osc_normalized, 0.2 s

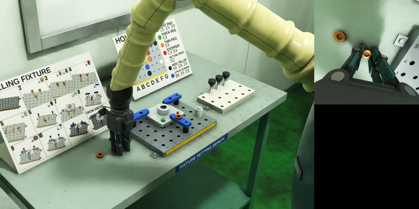R 695 -364 19, 0 0 -100, -64 -77 0, 22. Camera 488 776 913, 6 -85 -53, -100 -9 3

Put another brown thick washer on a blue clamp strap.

[0.001, -0.001, 0.040, 0.001, 0.003, 0.008, 1.00]
